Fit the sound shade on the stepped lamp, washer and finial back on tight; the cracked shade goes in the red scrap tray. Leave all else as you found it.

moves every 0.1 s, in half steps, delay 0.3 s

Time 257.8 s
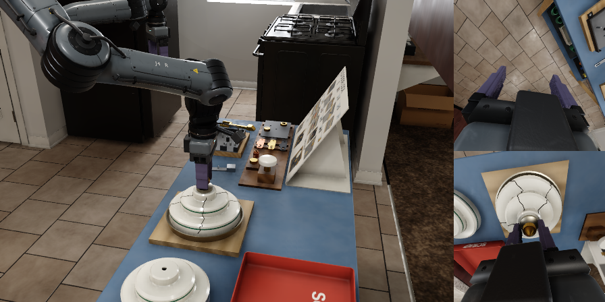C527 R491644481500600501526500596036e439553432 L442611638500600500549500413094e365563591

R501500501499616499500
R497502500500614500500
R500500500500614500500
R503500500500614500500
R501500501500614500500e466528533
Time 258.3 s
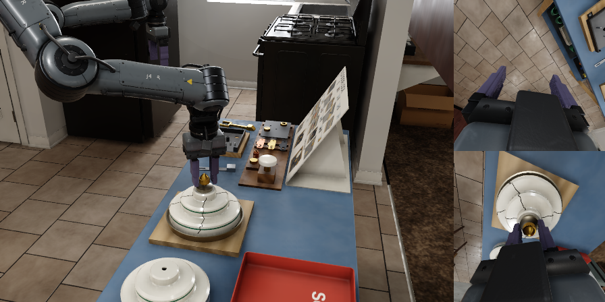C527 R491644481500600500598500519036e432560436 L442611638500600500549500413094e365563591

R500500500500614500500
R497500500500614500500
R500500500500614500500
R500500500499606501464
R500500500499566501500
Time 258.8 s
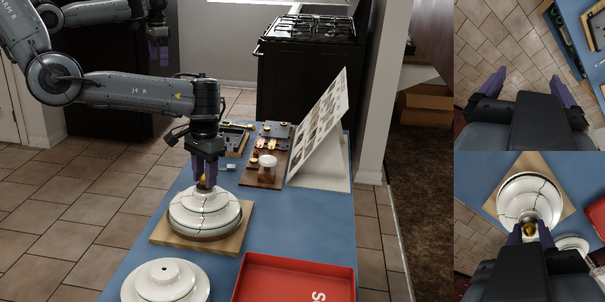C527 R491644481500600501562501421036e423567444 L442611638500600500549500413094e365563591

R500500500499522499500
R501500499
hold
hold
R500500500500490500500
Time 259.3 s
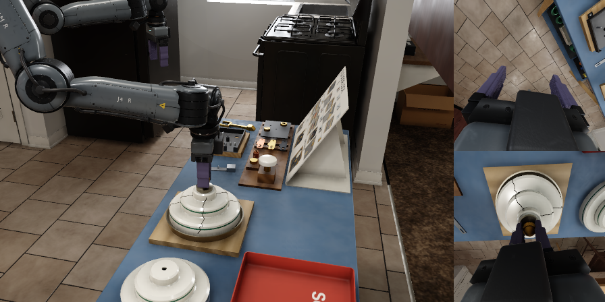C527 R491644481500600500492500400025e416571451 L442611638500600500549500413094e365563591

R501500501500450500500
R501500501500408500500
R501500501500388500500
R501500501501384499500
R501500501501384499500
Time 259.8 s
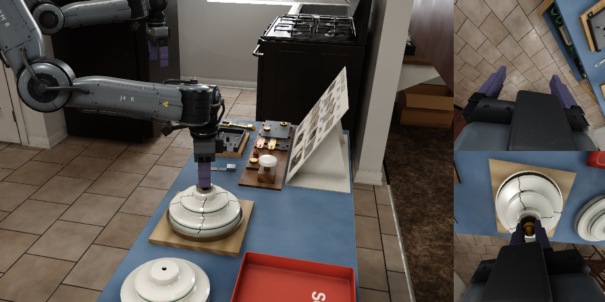C527 R491644481500600500518500402024e418570450 L442611638500600500549500413094e365563591

R501500501500384500500
R501500501500384500500
R501500501500384500500
R501500501500384500500
R501500501500384500500
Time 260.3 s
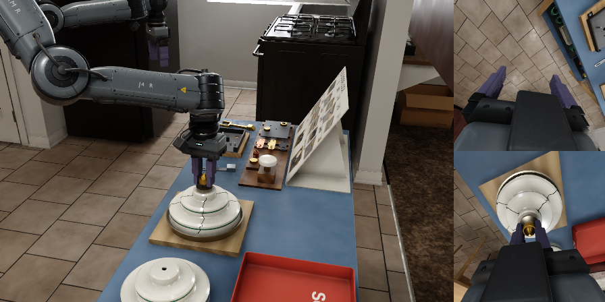C527 R491644480500600500596500472024e428563440 L442611638500600500549500413094e365563591

R501500501500384500500e521480484
R501500501501384499500
R501500501501386499500
R501500501500386500500
R499500501500386500500
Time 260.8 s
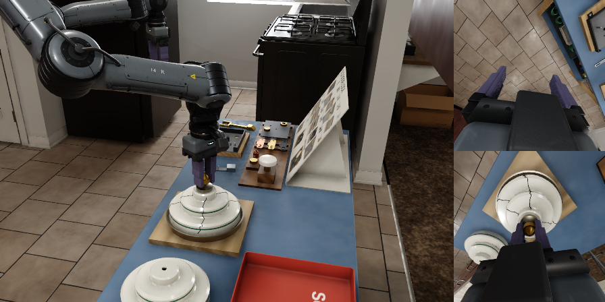C527 R491644480500600500568500574024e436556434 L442612638500600500549500413094e365563591

R500500500500386500500
R500500500500384500500
R500500500500386500500
R500500500500386500500e513482496
R500500500500384500500
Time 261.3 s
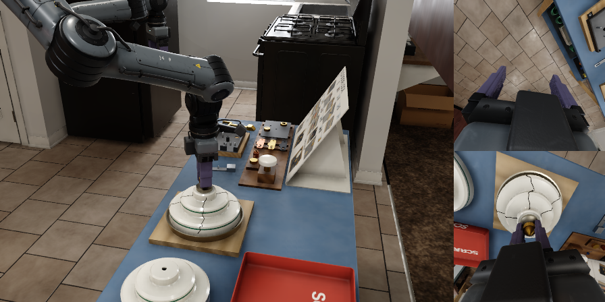C527 R491644480500600500465500594024e442549431 L442611638500600500549500413094e365563591

R500500500500384500500
R500500500500386500500
R500500500500386500500
R500500500500394500511
R500500500500434500500
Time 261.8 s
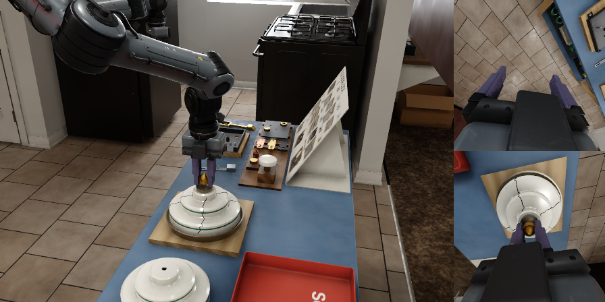C527 R491644481500600500401500510024e447543430 L442611638500600500549500413094e365563591

R500500500500478500500
hold
R500500500500500500500
hold
hold
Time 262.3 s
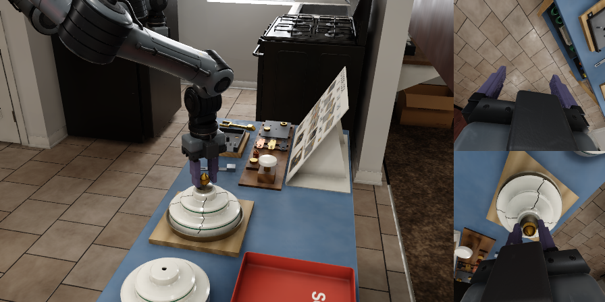C527 R491644480500600500413500450035e450539430 L442611638500600500549500413094e365563591

R500500500500550500500
R500500500500598500500
R499500501500614500500e480526502
R500500500500616500500
R500502500500614500500
R501500501500614500500
R500500500500614500500
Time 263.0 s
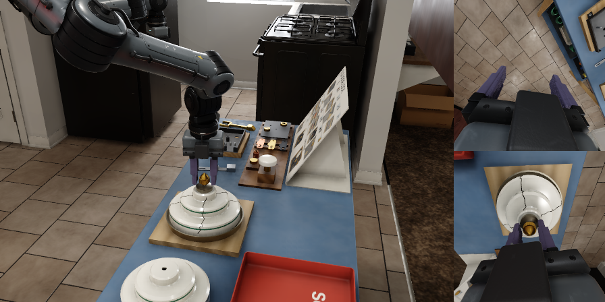C527 R491644481500600500402500518035e448543430 L442611638500600500549500413094e365563591

R500500500500614500500
R500500500500614500500
R500500500500616500500e477528507
R500500500500616500500
R499502499500614500500
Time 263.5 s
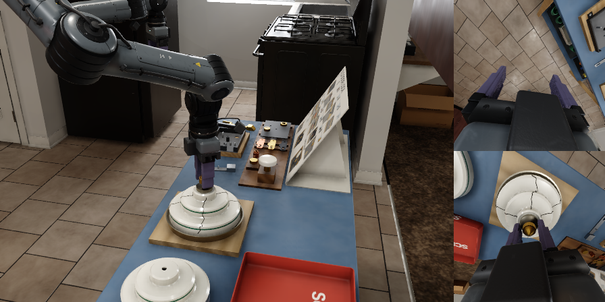C527 R491644481500600500472500596035e443548431 L442611638500600500549500413094e365563591

R501500499500614500500
R500500500500614500500
R500500500499614501500e475528520
R499500501499614501500
R500502503500614500500
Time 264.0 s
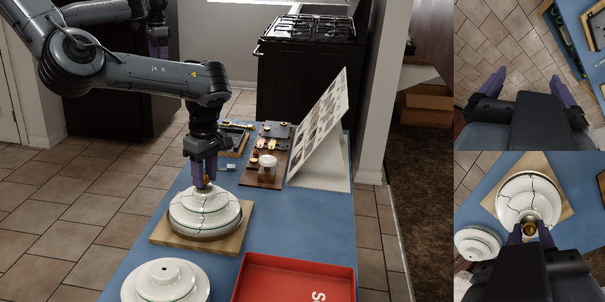C527 R491644480500600501573500568035e437555433 L442611638500600500549500413094e365563591

R501500501500614500500
R500500500500614500500
R500500500500616500500e464528532
R499500499500616500500
R500500500500614500500
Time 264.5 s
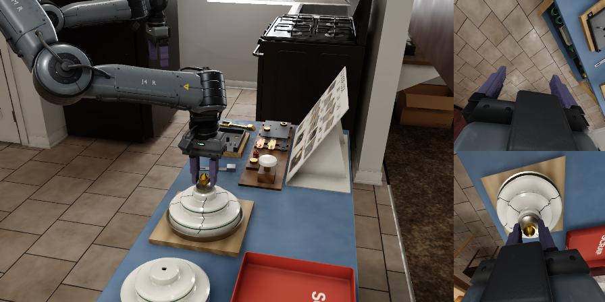C527 R491644481500600500594500465035e430562438 L442611638500600500549500413094e365563591

R500500500497614500500
R500500500499606501465
R499502501500564500500
R500500500499520499500
hold
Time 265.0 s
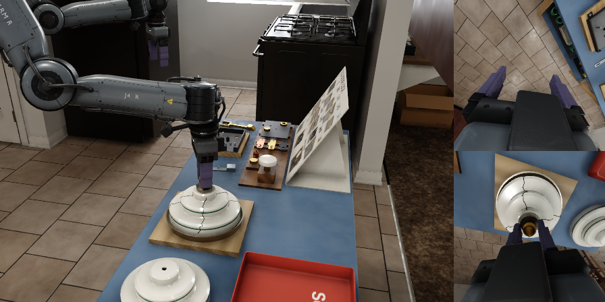C527 R491644481500600500511500401035e420569448 L442611638500600500549500413094e365563591

hold
hold
R503500500500492500500
R503500500500452500500
R501498501501408499500
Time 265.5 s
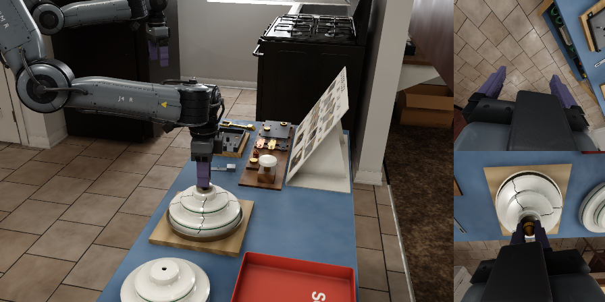C527 R491644481500600500493500400023e417571451 L442611638500600500549500413094e365563591

R501498501501388499500
R501498501500382500500
R501498501500382500500
R501498501500384500500
R501498501500384500500
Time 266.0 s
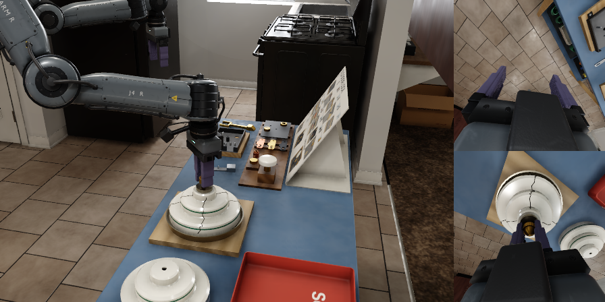C527 R491644480500600500558500418023e423568445 L442611638500600500549500413094e365563591

R501498501500384500500
R501498501500384500500
R500496503500386500500e522478483
R500496503500386500500
R500496503500384500500
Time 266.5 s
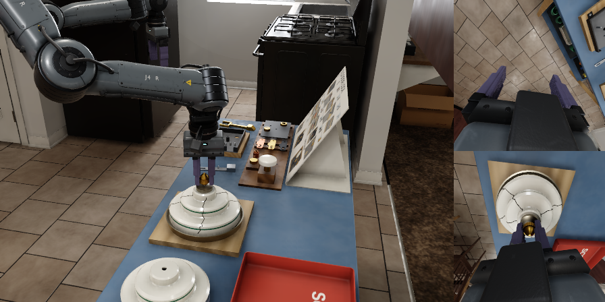C527 R491644480500600500599500516023e432560436 L442611638500600500549500413094e365563591

R500496503500384500500
R499496501500386500500
R499496501500386500500
R499496501500384500500e516480494
R499496501500384500500
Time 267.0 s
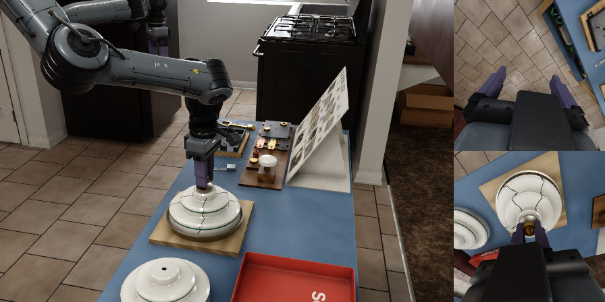C527 R491644480500600500530500595023e439553432 L442611638500600500549500413094e365563591

R499494501500386500500
R499494501500386500500
R500494500500386500500
R500494500500384500500
R500496500500384500500
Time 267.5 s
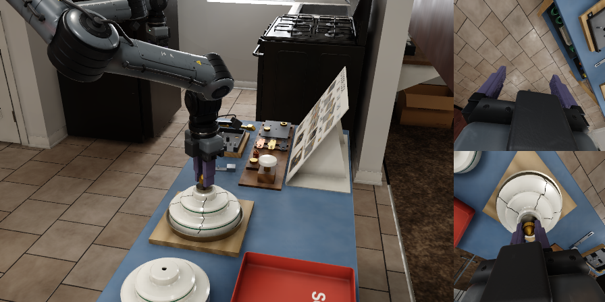C527 R491643481500600500428500570023e444547430 L442611638500600500549500413094e365563591

R500498500500386500500
R501498499500394500500e510486499
R501500499500434500500
hold
hold
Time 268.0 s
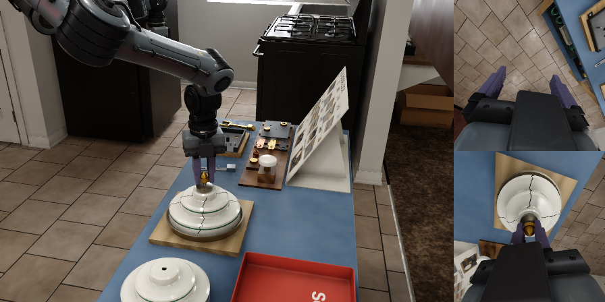C527 R491643481500600500405500468023e449540429 L442611638500600500549500413094e365563591

R500498500500500500500
R499496501
R500486503500502500500
R503476506500506500500
R507474520500520500500
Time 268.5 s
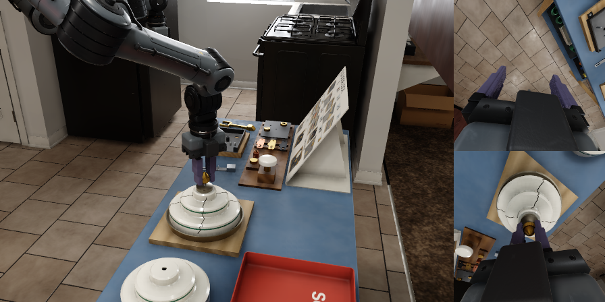C527 R491643480500600500413500450023e450539429 L442611638500600500549500413094e365563591

R512480540500536500500
R515486562500552500500
R519492572500562500500
R521496578500568500500
R521498580500570500500
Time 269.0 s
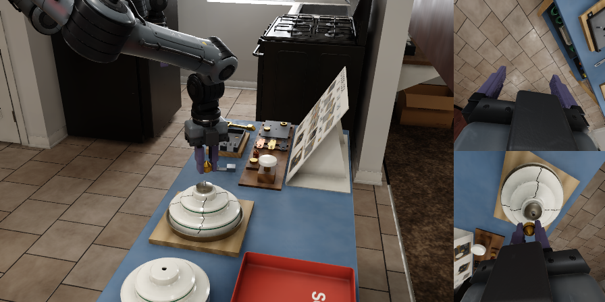C527 R493637487500600500405500469023e451539432 L442611638500600500549500413094e365563591

R521500580500570500500
R521502578499570499500
R519506569499564499500
R515510559500552500500
R510514542500536500500
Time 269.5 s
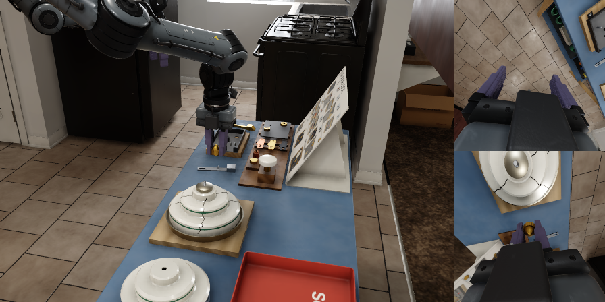C527 R498637509500600500406499534023e453543453 L442611638500600500549500413094e365563591

R509516525500522500500
R504512510
hold
R500498500500500497500
hold
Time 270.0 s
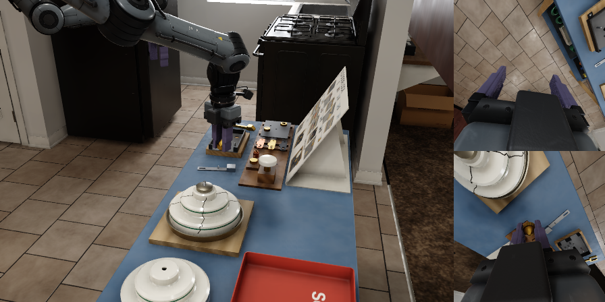C527 R501640521499600500425499567023e453542473 L442611638500600500549500413094e365563591

R499500499500500500500
hold
R500506500e499510501 L500508500e500508500
R500520500e499522501 L500520500e500522500
R499534499e501534501 L499532499e500534500
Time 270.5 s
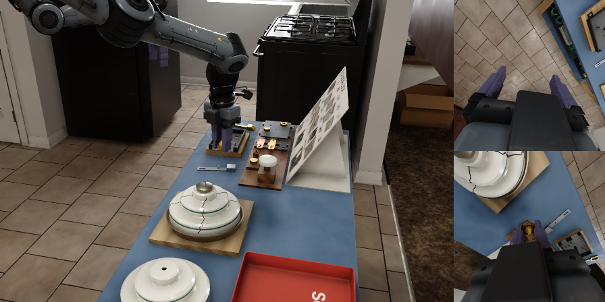C527 R501640521500600500425500567023e453542472 L442611638500600500549500413094e365563591

R500542500e498540504 L500542500e500540500
R501548501e498540507 L500550500e500540500
R499548501e498540507 L500548500e500540500
R500542500e500540503 L500542500e500540500
R501538499e500540500 L500538500e500540500
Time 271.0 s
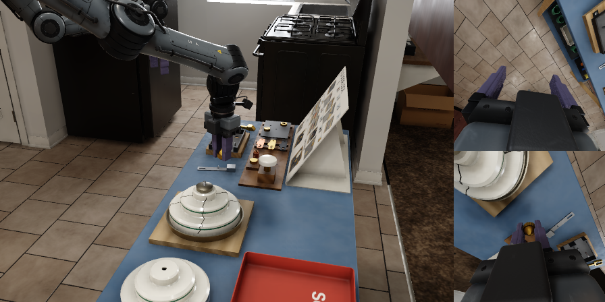C527 R501649521500600500425500567023e452549473 L442620638500600500549500413094e365570591

R501534499e501540499 L500536500e500540500
R500538500e500540500 L500540500e500540500
R500540500e500540503 L500540500e500540500
R500538500e500538500 L500536500e500540500
R500538500e500538500 L500538500e500540500
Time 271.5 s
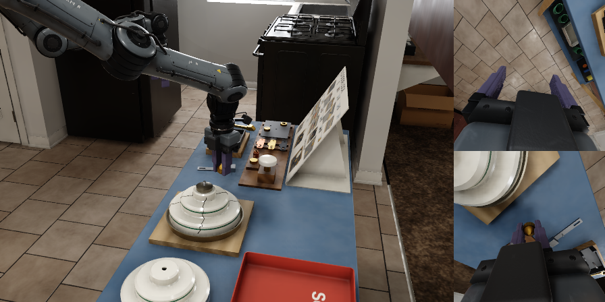C527 R501660521500600500425500567023e452560473 L442632638500600500549500413094e365581591

R500538500e500540500 L500538500e500540500
R500536500e500540500 L500536500e500540500
R500528500e502538496 L500530500e501538501
R500516500e502528493 L500518500e501530501
Re501512499
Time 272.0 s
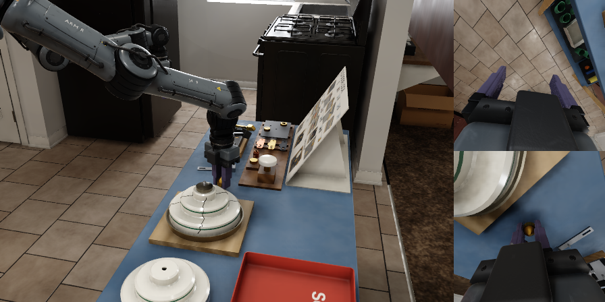C527 R501671521500600500425500567023e452571473 L442642638500600500549500413094e365592591

hold
L501500501
hold
hold
R501500499500500500516
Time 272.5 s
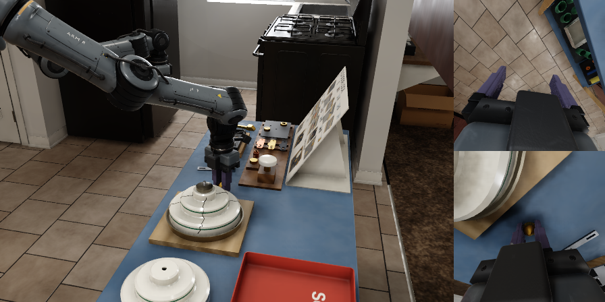C527 R501674521500600500425500567023e453577472 L442645638500600500549500413094e365597591

hold
hold
hold
hold
hold
R500492500
